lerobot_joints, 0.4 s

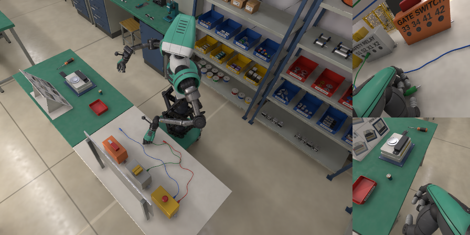R joints 32 58 -23 124 53 -95 111, 462 -236 225, 15 55 -82, 48 -77 -42, 15, tips 17 26 106, 17 68 108, 7 43 74, -10 40 66, -21 39 59. L joints -18 42 -6 120 2 -72 81, 374 348 -4, 8 -10 -99, -66 -75 2, 15, tips 17 -26 107, 17 -68 108, 6 -43 75, -10 -40 66, -21 -39 60. Torso joints 318. Base. Camera 467 1247 1566, -20 -55 -81, -96 28 5
{"right_j1.pos": 32.2, "right_j2.pos": 57.7, "right_j3.pos": -23.5, "right_j4.pos": 123.6, "right_j5.pos": 52.9, "right_j6.pos": -95.3, "right_j7.pos": 110.7, "right_grip.pos": 15, "right_thumb_x.pos": 17.3, "right_thumb_y.pos": 26.0, "right_thumb_z.pos": 106.3, "right_index_x.pos": 17.2, "right_index_y.pos": 68.0, "right_index_z.pos": 107.5, "right_middle_x.pos": 6.6, "right_middle_y.pos": 43.1, "right_middle_z.pos": 74.3, "right_ring_x.pos": -9.8, "right_ring_y.pos": 40.1, "right_ring_z.pos": 66.0, "right_little_x.pos": -21.5, "right_little_y.pos": 38.9, "right_little_z.pos": 59.4, "left_j1.pos": -18.4, "left_j2.pos": 42.4, "left_j3.pos": -6.4, "left_j4.pos": 119.7, "left_j5.pos": 2.3, "left_j6.pos": -72.5, "left_j7.pos": 80.8, "left_grip.pos": 16, "left_thumb_x.pos": 17.1, "left_thumb_y.pos": -25.5, "left_thumb_z.pos": 106.5, "left_index_x.pos": 17.1, "left_index_y.pos": -67.9, "left_index_z.pos": 107.6, "left_middle_x.pos": 6.1, "left_middle_y.pos": -43.2, "left_middle_z.pos": 74.5, "left_ring_x.pos": -9.9, "left_ring_y.pos": -40.1, "left_ring_z.pos": 65.9, "left_little_x.pos": -21.0, "left_little_y.pos": -38.7, "left_little_z.pos": 59.6, "t1.pos": 317.7, "forward.pos": 0.0, "left.pos": 0.0, "turn_left.pos": 0.0}

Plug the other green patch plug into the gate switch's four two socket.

{"right_j1.pos": 32.2, "right_j2.pos": 57.7, "right_j3.pos": -23.5, "right_j4.pos": 123.5, "right_j5.pos": 52.9, "right_j6.pos": -95.3, "right_j7.pos": 110.7, "right_grip.pos": 15, "right_thumb_x.pos": 17.2, "right_thumb_y.pos": 26.0, "right_thumb_z.pos": 106.3, "right_index_x.pos": 17.5, "right_index_y.pos": 68.7, "right_index_z.pos": 107.8, "right_middle_x.pos": 6.6, "right_middle_y.pos": 43.1, "right_middle_z.pos": 74.5, "right_ring_x.pos": -9.9, "right_ring_y.pos": 40.0, "right_ring_z.pos": 66.0, "right_little_x.pos": -21.3, "right_little_y.pos": 39.0, "right_little_z.pos": 59.5, "left_j1.pos": -18.3, "left_j2.pos": 42.4, "left_j3.pos": -6.4, "left_j4.pos": 119.5, "left_j5.pos": 2.4, "left_j6.pos": -72.4, "left_j7.pos": 80.8, "left_grip.pos": 8, "left_thumb_x.pos": 17.1, "left_thumb_y.pos": -30.5, "left_thumb_z.pos": 106.5, "left_index_x.pos": 18.3, "left_index_y.pos": -61.4, "left_index_z.pos": 107.8, "left_middle_x.pos": 6.1, "left_middle_y.pos": -43.3, "left_middle_z.pos": 74.7, "left_ring_x.pos": -9.9, "left_ring_y.pos": -40.4, "left_ring_z.pos": 66.6, "left_little_x.pos": -20.6, "left_little_y.pos": -38.6, "left_little_z.pos": 59.5, "t1.pos": 317.6, "forward.pos": 0.0, "left.pos": 0.1, "turn_left.pos": 0.0}
